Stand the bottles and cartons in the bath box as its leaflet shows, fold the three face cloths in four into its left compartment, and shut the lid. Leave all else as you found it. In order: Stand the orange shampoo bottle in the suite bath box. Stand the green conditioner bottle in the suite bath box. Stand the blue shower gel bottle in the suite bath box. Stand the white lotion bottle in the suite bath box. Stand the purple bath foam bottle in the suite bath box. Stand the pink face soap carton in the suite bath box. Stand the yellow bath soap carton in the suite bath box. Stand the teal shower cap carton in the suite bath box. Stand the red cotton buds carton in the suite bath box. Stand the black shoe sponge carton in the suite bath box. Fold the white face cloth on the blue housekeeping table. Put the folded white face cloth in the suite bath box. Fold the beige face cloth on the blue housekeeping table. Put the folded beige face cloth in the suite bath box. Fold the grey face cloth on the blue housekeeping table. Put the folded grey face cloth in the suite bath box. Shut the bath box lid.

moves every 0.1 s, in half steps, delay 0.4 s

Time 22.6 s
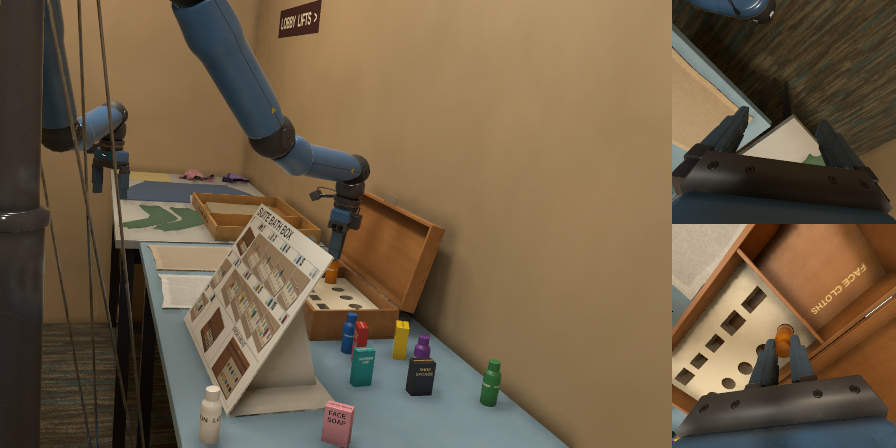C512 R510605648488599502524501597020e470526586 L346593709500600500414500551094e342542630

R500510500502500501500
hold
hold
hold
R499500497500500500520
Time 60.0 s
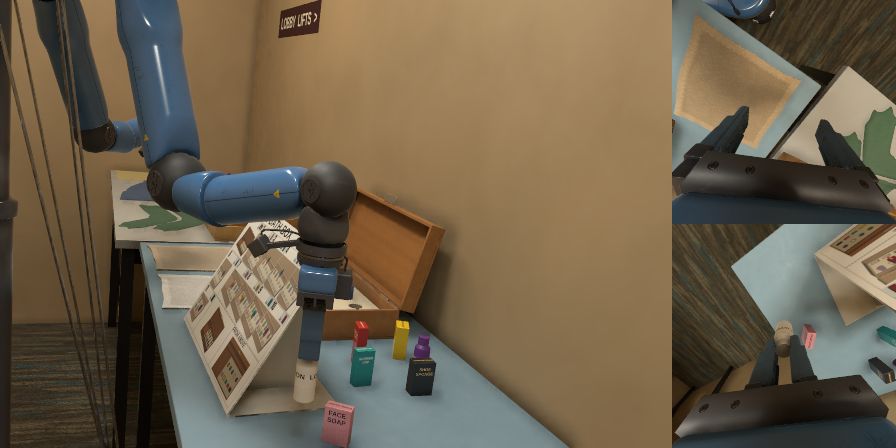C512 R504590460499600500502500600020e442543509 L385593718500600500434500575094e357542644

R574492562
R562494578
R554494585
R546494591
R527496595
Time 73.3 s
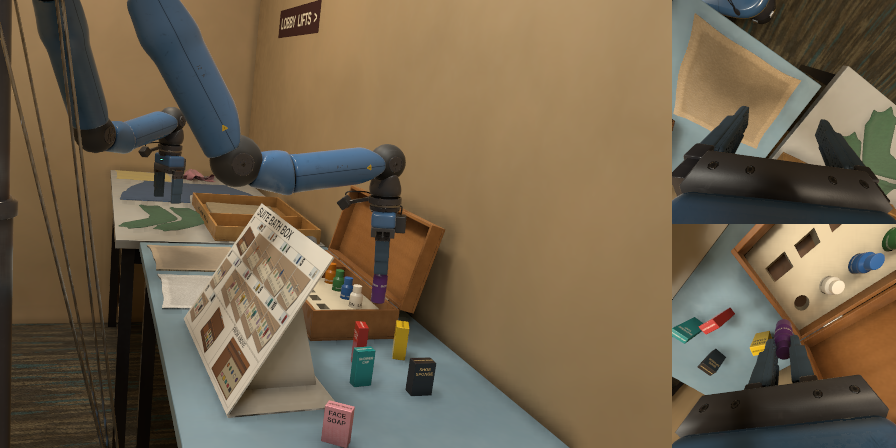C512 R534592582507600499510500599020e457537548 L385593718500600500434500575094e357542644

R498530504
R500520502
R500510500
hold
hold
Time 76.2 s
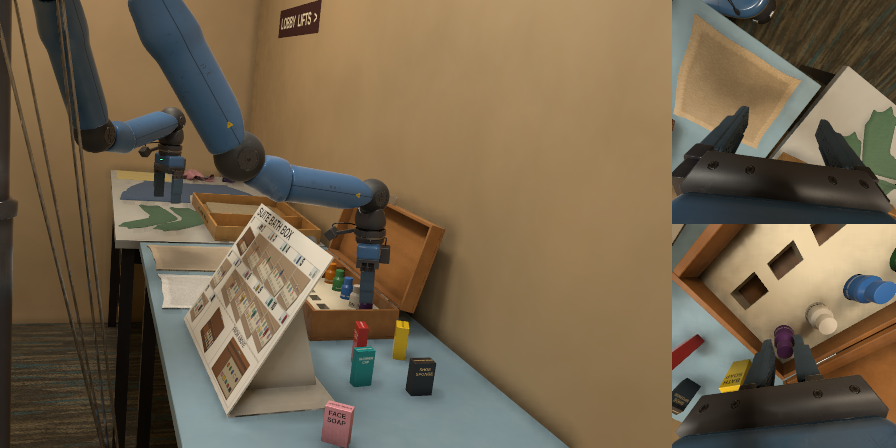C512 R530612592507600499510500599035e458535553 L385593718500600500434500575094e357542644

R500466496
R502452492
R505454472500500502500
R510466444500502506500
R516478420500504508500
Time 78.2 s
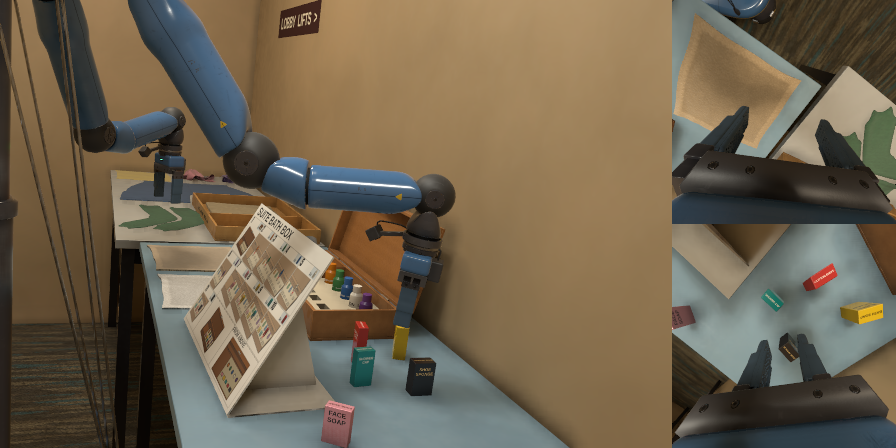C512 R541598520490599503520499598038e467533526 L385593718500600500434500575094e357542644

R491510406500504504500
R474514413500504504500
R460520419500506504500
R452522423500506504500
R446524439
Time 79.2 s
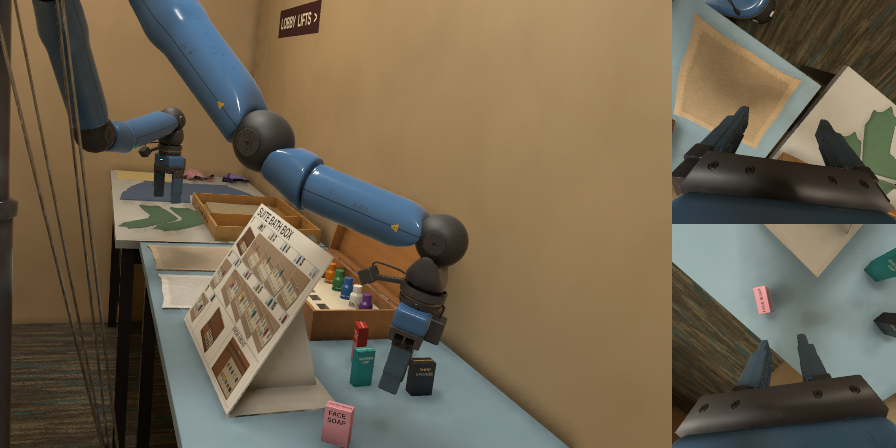C512 R531606472482598505529500596038e474523502 L385593718500600500434500575094e357542644

R474510501
hold
hold
hold
R500500500
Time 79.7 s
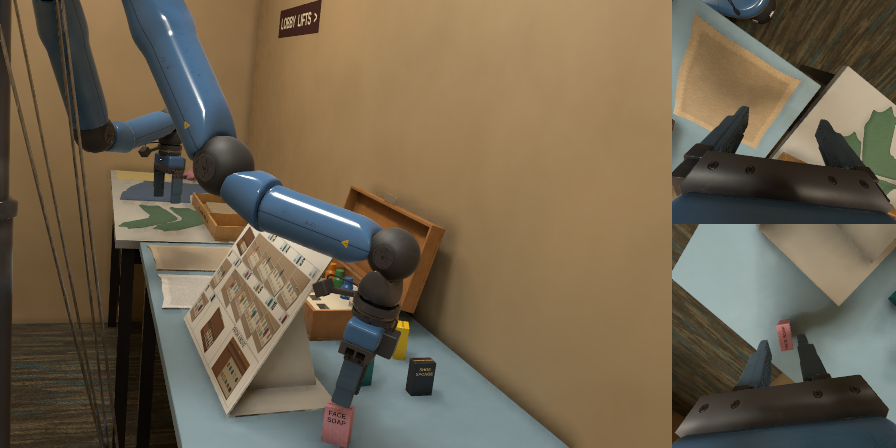C512 R515612471482598506530500596038e459535505 L385593718500600500434500575094e357542644

R498502500
R498506500
R500512500
R500518502
R500522502
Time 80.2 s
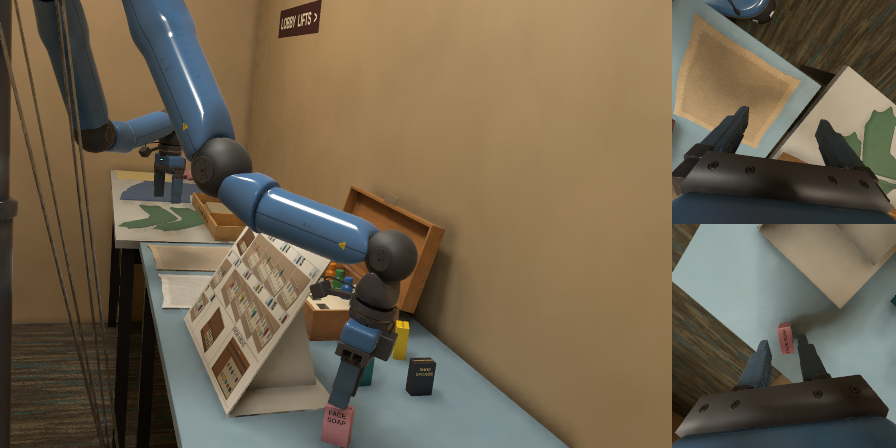C512 R515612471482598506530500596038e458535506 L385593718500600500434500575094e357542644

R500524502
R500520502
R500514502
R500508500
hold
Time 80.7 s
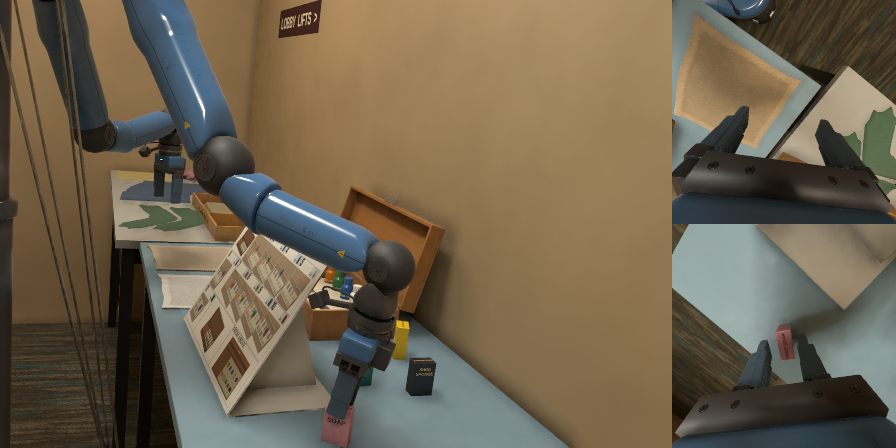C512 R515617471482598506530500596038e459535505 L385593718500600500434500575094e357542644

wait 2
R500500500500500500497
R500498500500500500496
R500498500
hold
R500500500500500500497
hold
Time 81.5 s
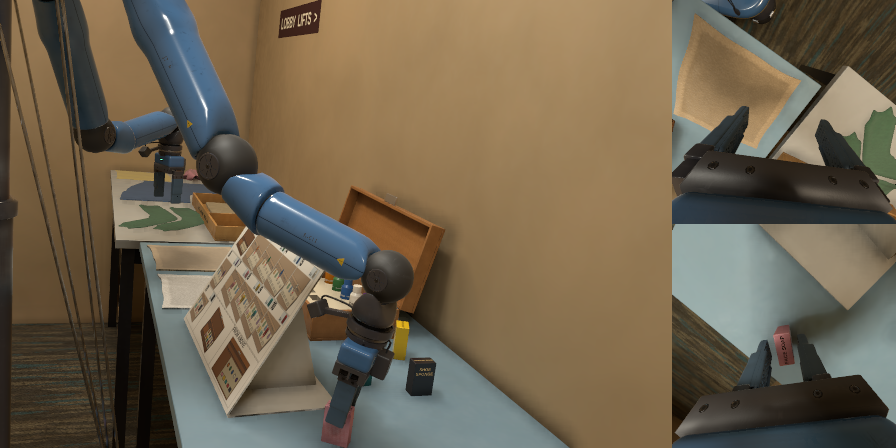C512 R515620471482598506530500596038e460534504 L385593718500600500434500575094e357542644

R500500500500500498497
hold
R498500500500500500497
hold
R500498500500500500497
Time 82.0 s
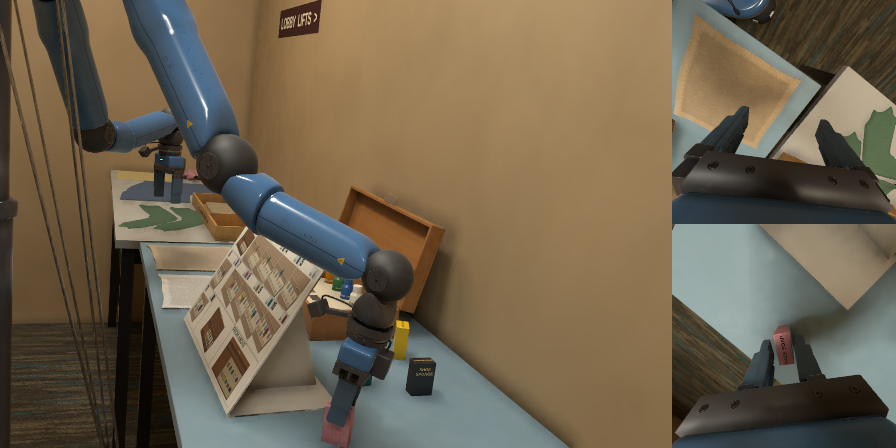C512 R515620471482598506530500596031e460534504 L385593718500600500434500575094e357542644

hold
R500500500500500500497
hold
R500500500500500500497
hold
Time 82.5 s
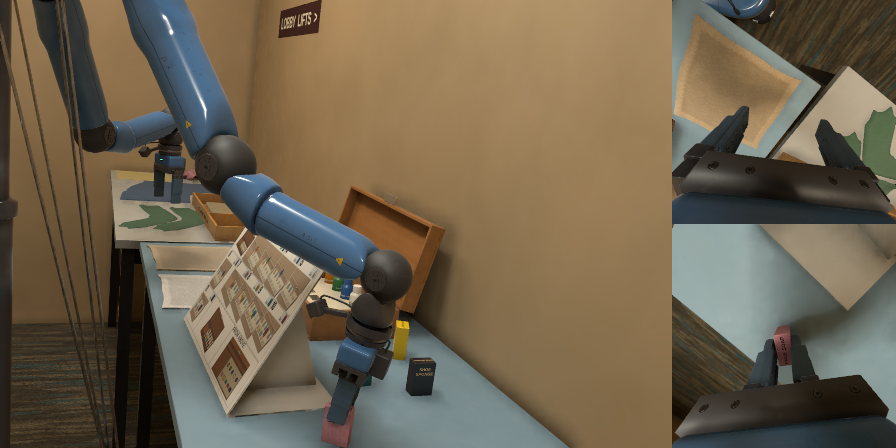C512 R515620472482598506529500596022e460534505 L385593718500600500434500575094e357542644

hold
R500500500500500500496
R500500500500500500509
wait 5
R502486496
R506472494
R514458492
R526448493
R548446495
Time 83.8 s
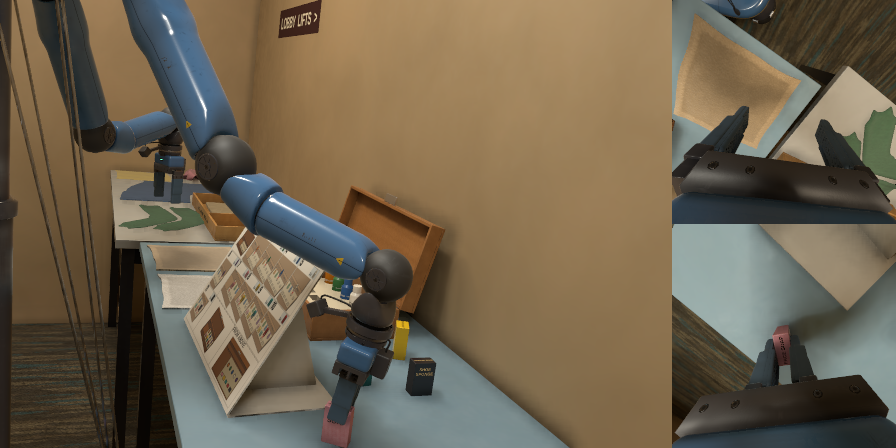C512 R515619472482598506529500596020e460534505 L385593718500600500434500575094e357542644

R568452502
R578458514
R575462530500502500500
R565470556500506500500
R552476577500508500500
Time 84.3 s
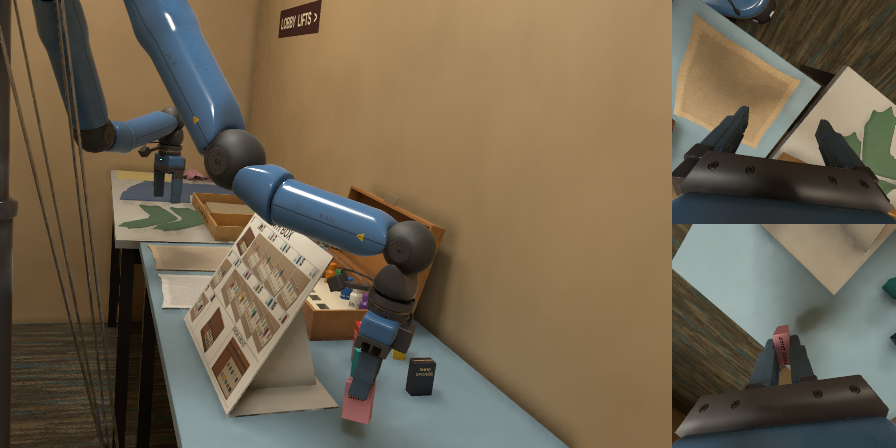C512 R523607470482598506530500596020e463531503 L385593718500600500434500575094e357542644

R542480589500510500500
R535480597500512498500
R519484601500514498500
R499490602502516500500
R487494600502518500500
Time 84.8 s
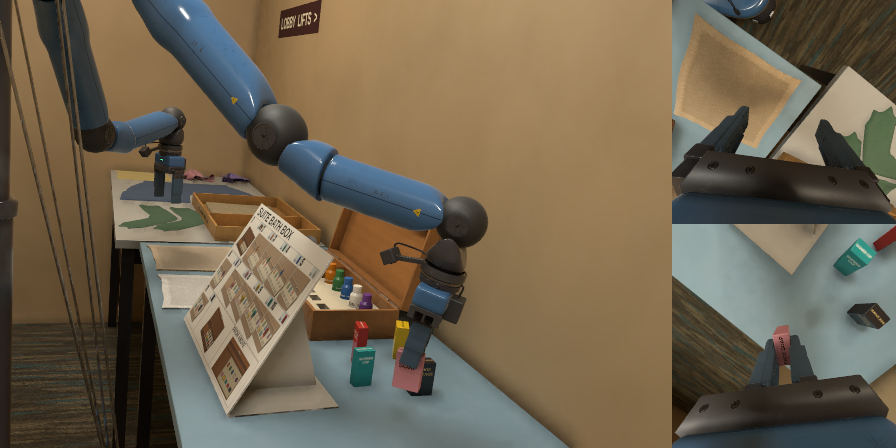C512 R541598484482598506534500594020e479520505 L385593718500600500434500575094e357542644

R479494601502520500500
R475494603502520500500
R475494605500520500500
R477496605500520502500
R475496603502520502500
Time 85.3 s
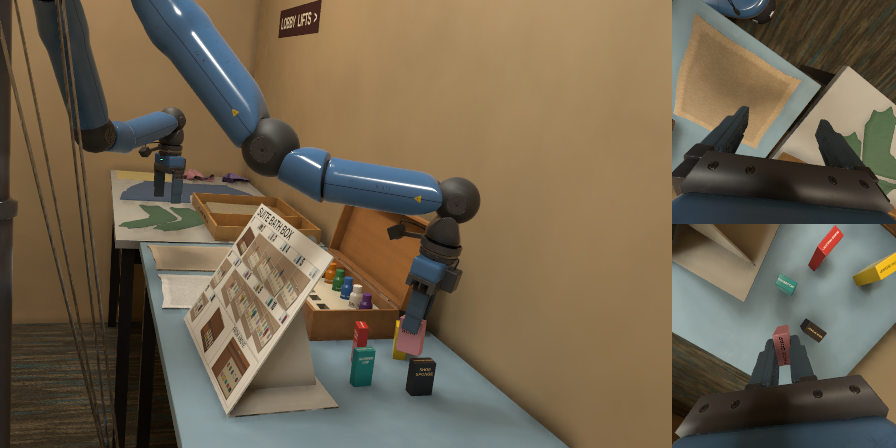C512 R543595512484598509548500588020e475526518 L385593718500600500434500575094e357542644

R473496603502522500500
R469498601502522500500
R463500599500522500500
R459502595500524500500
R457504595502524500500
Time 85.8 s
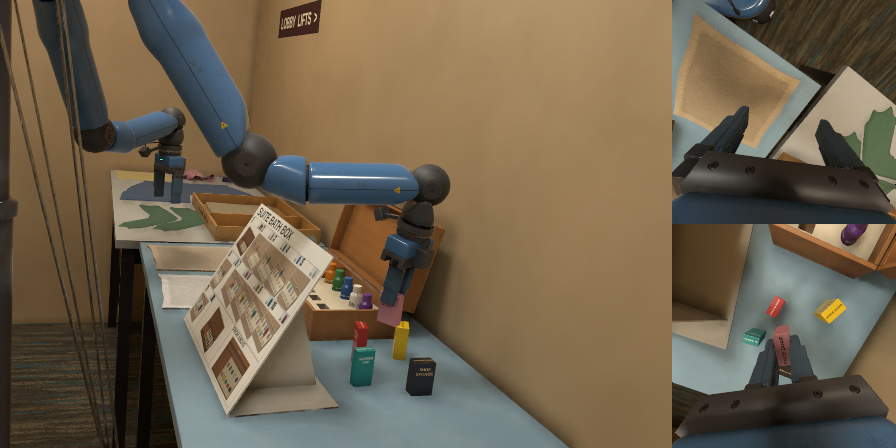C512 R536594541486598512564500577020e466534530 L385593718500600500434500575094e357542644

R457504599502524500500
R457504599500524500500
R457502597500526500500
R457504595502526500500
R457504595502524500500
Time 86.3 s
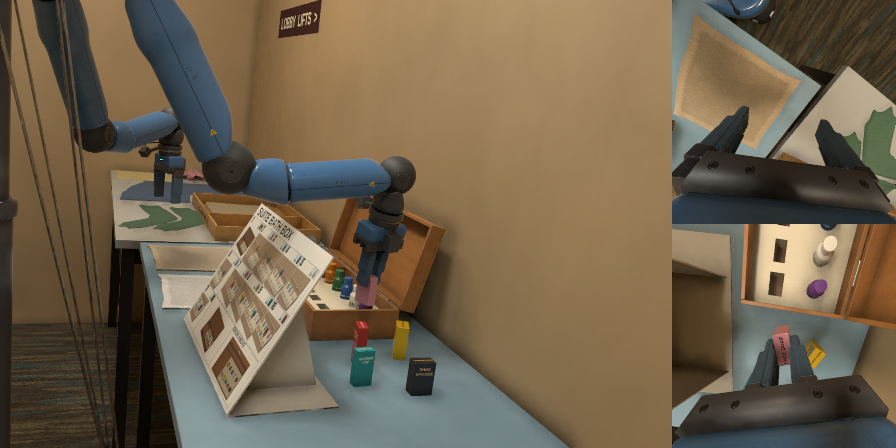C512 R527594566488598514578500562020e456539539 L385593718500600500434500575094e357542644

R457504593502520500500
R457504593502518500500
R460506589502512500500
R460508583500506500500
R460508577
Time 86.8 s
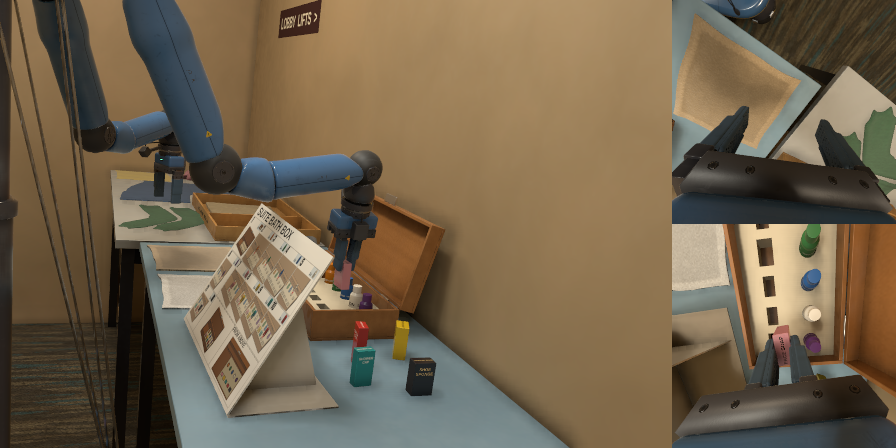C512 R514596596493598517592500540020e449541546 L385593718500600500434500575094e357542644

R462508575
R462510577
R462510577
R462512573
R464514567
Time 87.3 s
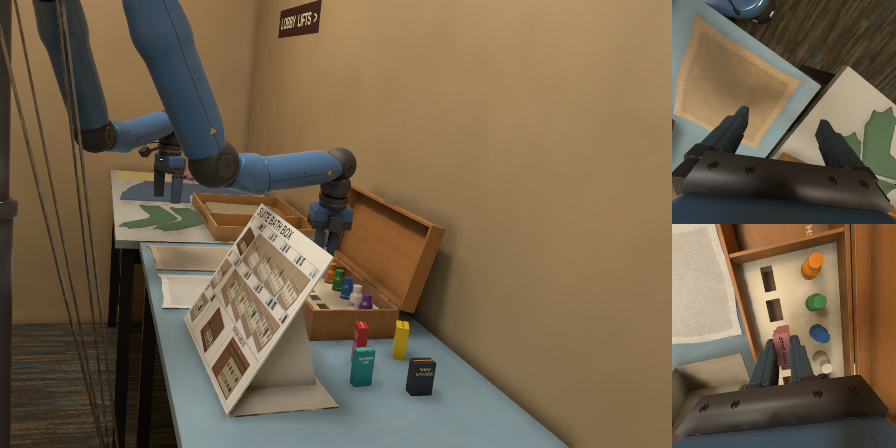C512 R502598619494598517594500533020e446540555 L385593718500600500434500575094e357542644

R475522547
R487530524
R496528508
R498522500
R500512500
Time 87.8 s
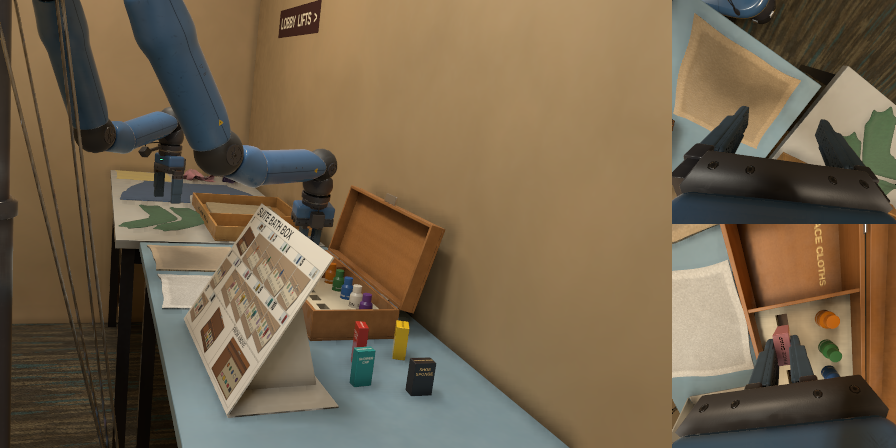C512 R492602639494598517594500533020e446536566 L385593718500600500434500575094e357542644

R500502500
hold
hold
R500502500
R500506500500500502500
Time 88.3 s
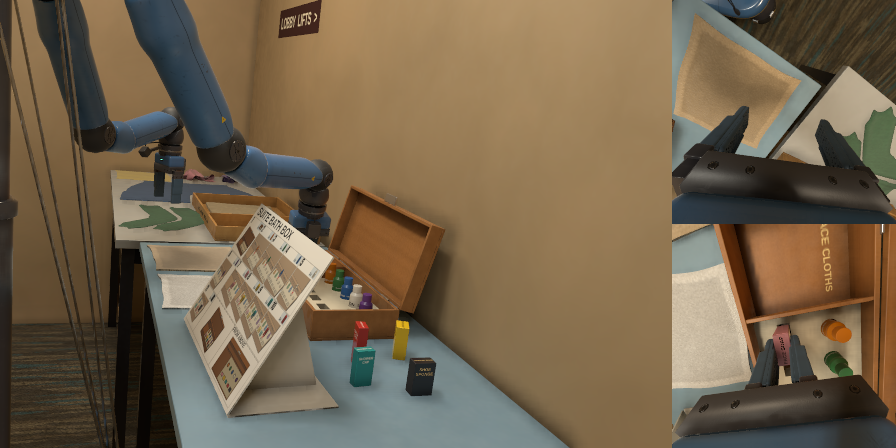C512 R491608641494598517594500533020e447534569 L385593718500600500434500575094e357542644

R500512500
R500516498
R500522498
R500524500502500500500
R500524500
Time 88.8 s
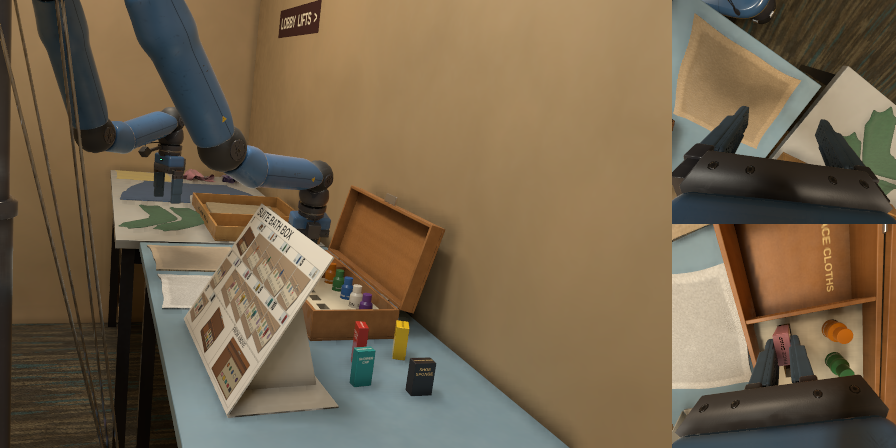C512 R491609641493598517594501533020e447534569 L385593718500600500434500575094e357542644

R500522500
R500516500
R500510500
hold
hold
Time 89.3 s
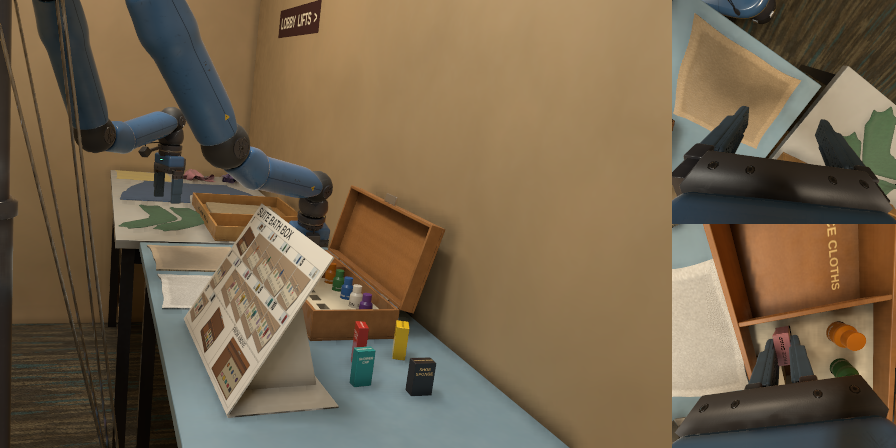C512 R491615641493598518594501533020e448533571 L385593718500600500434500575094e357542644

hold
R500500498500500500514
hold
hold
hold
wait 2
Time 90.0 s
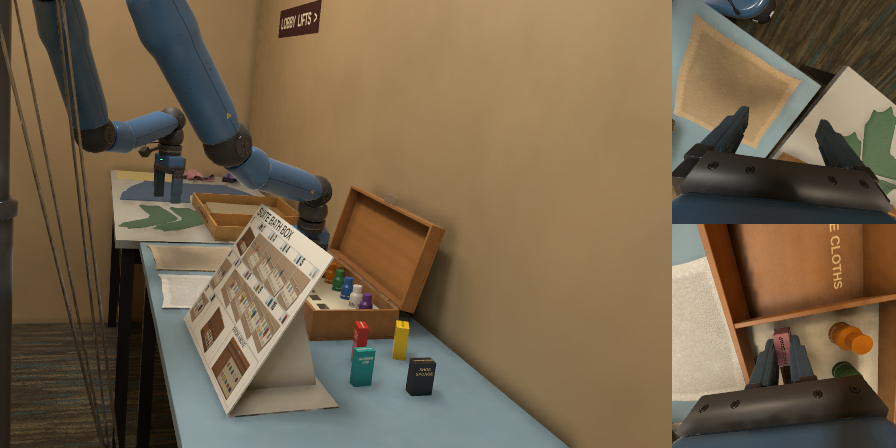C512 R491618641493598518594500533020e449532572 L385593718500600500434500575094e357542644

R498492500
R498482500
R500466500
R500450500
R504444494498498500503
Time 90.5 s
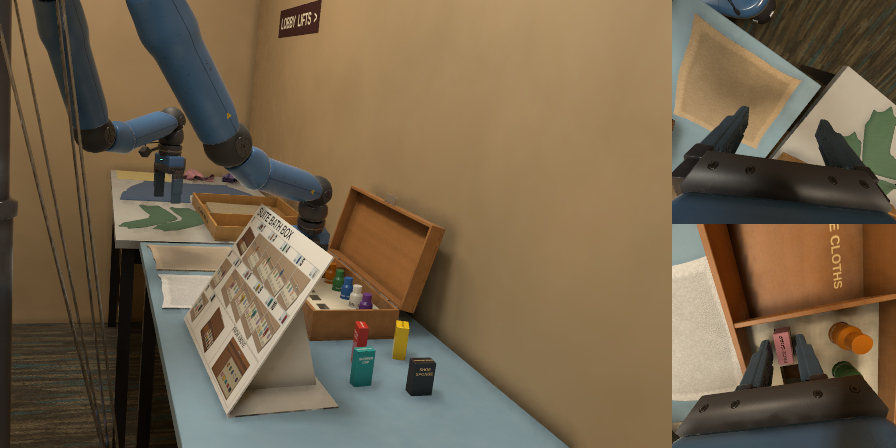C512 R491618641493598518594500533034e449532572 L385593718500600500434500575094e357542644

R508446484498494500500
R519454470498486498507
R531470451496478498500
R542482437496472498510
R546488429496470498500
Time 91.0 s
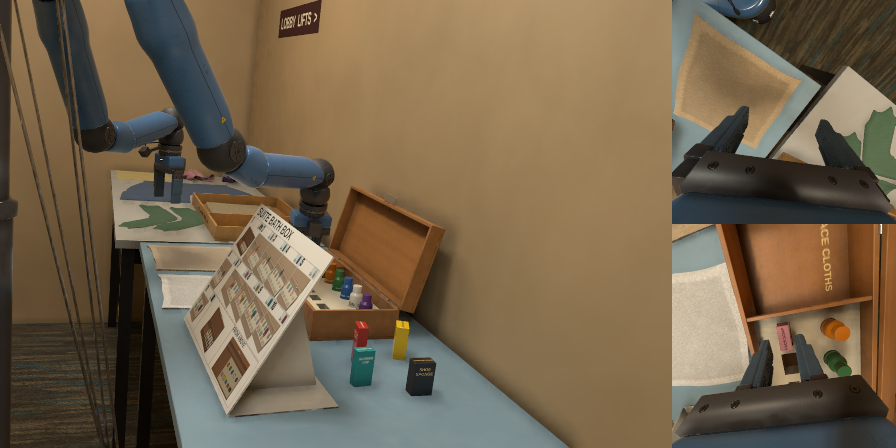C512 R491607641493598518594500534034e447534569 L385593718500600500434500575094e357542644

R546490427494468496505
R546488427494468496500
R548488427496468496504
R548488427496468496500
R548490427494468496503
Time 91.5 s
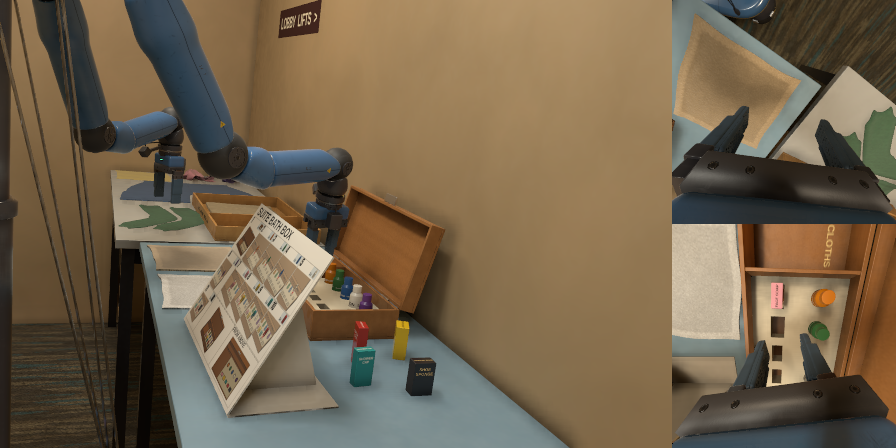C512 R502599625492599513583499555049e449536562 L385593718500600500434500575094e357542644

R550494425494466496500
R552500425496466496500
R554506425496468494500
R554510425496468494500
R552512427498468496500
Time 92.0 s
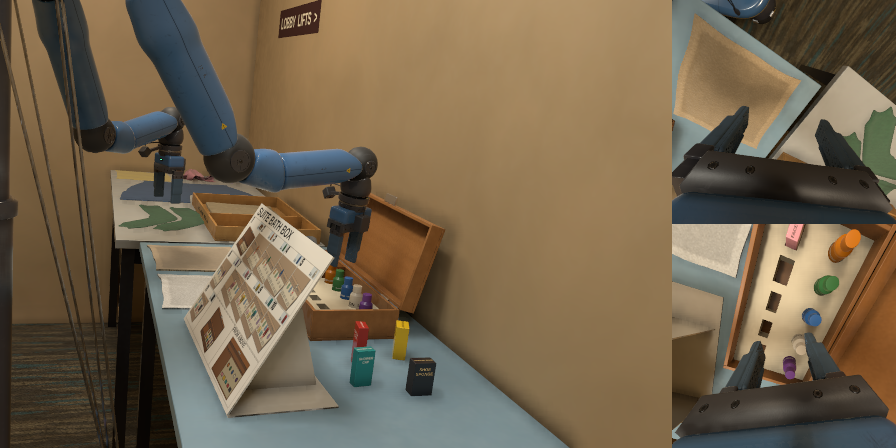C512 R515596605493600506562500579056e453537556 L385593718500600500434500575094e357542644

R552512427498468496503
R554512425498468494500
R552514427498468494500
R552516429496470494500
R548522437498478496500
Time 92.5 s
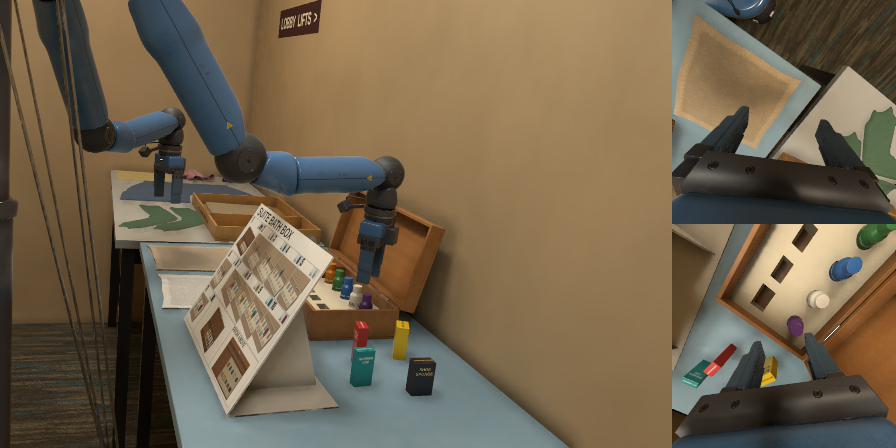C512 R530599584496600502535499594056e459536550 L385593718500600500434500575094e357542644

R535532451498488498500
R525534467498494498500
R517528478
R508516488
hold
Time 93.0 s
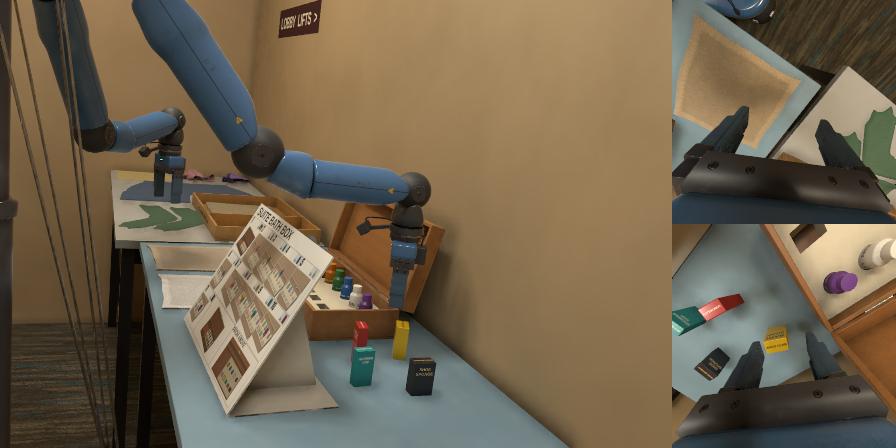C512 R544604565499600500510500600059e468532544 L385593718500600500434500575094e357542644

R500500498
hold
hold
R500504500
R500510502
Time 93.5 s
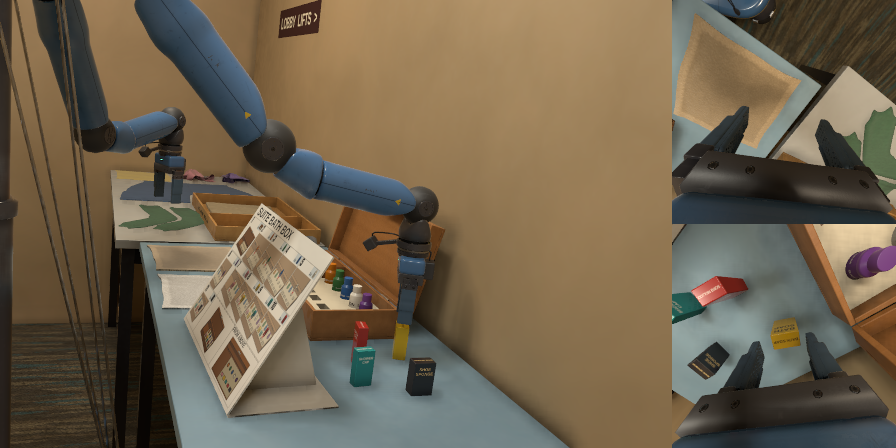C512 R547609561500600499508501600059e473528543 L385593718500600500434500575094e357542644

R500514502
R500518502
R500522502502498500500
R500522502
R500518500
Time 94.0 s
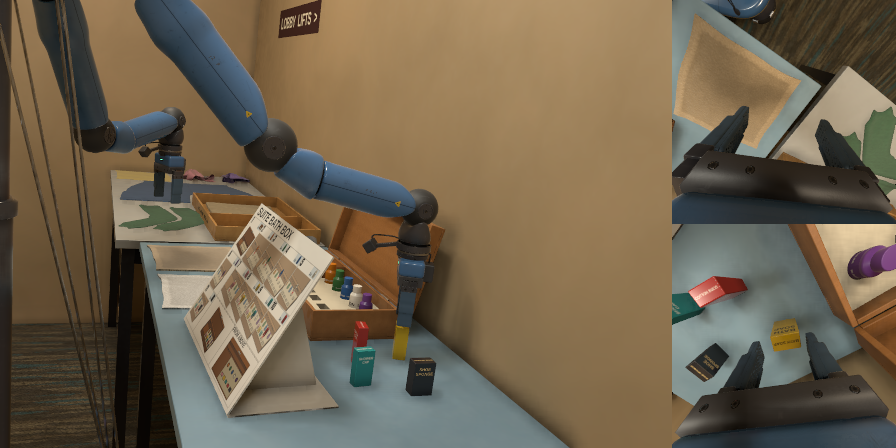C512 R547611561500600499508501600059e473528543 L385593718500600500434500575094e357542644

R502510500
R500504500
hold
hold
hold
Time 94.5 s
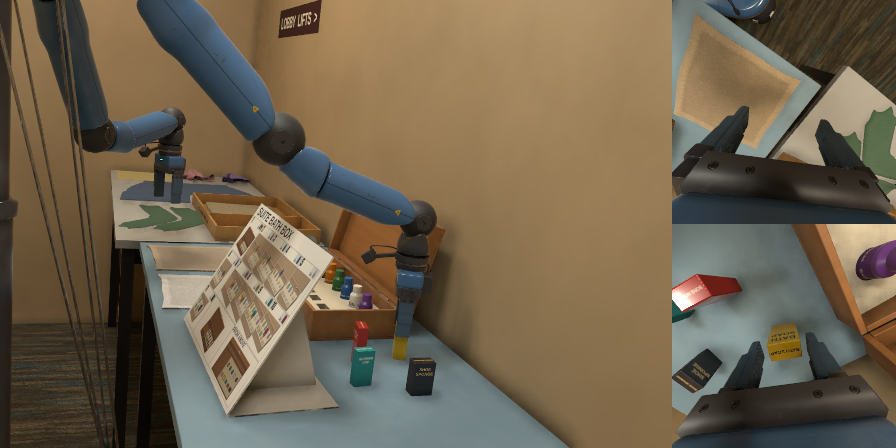C512 R547616561500600500507500600059e476524544 L385593718500600500434500575094e357542644

R500500500500500500497
R500500500500500500496
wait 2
R500500500500500500497
hold
R500498500500500498497
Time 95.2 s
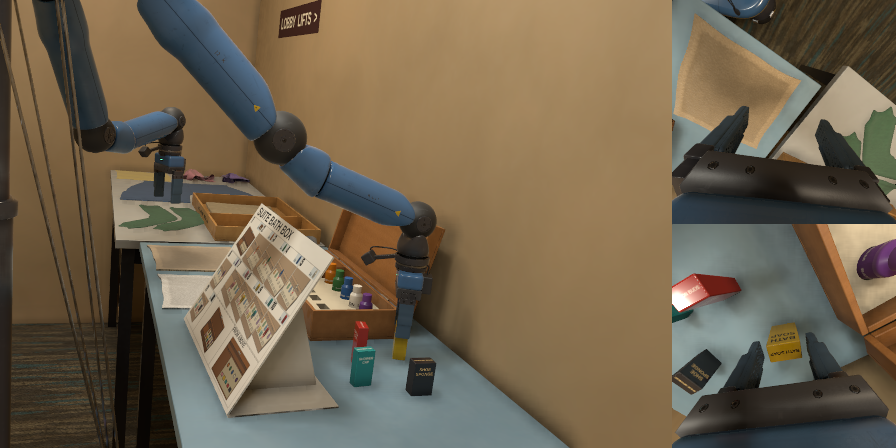C512 R547617561500600500507500600059e477524544 L385593718500600500434500575094e357542644

hold
R498500498500500500497
hold
R500500500500500500497
hold
